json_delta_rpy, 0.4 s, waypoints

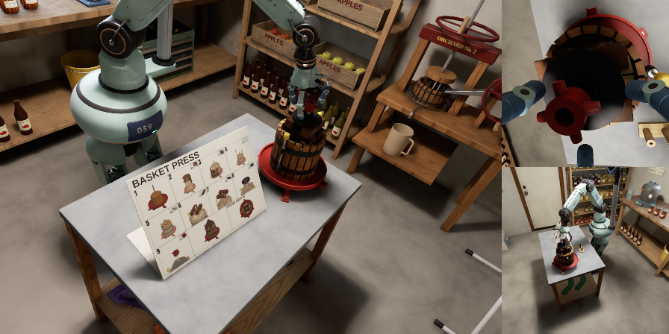R 518 321 1051, 16 18 -97, -62 -74 -24, 85, tips 0 -51 147, 44 25 147, -44 25 147. Base. Camera 960 -598 1634, -41 63 -66, 75 65 15

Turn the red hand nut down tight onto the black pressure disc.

{"arm": {"position": {"x": -4.7, "y": -5.2, "z": -0.2}, "rotation": {"roll": 0.0, "pitch": 0.1, "yaw": 0.0}, "thumb": {"thumb_x": 0.0, "thumb_y": -0.2, "thumb_z": 0.0}, "index": {"index_x": 0.7, "index_y": 0.8, "index_z": -0.3}, "middle": {"middle_x": -0.7, "middle_y": 0.6, "middle_z": -0.2}}, "base": {"forward": -0.1, "left": 0.1, "turn_left": 0.0}}
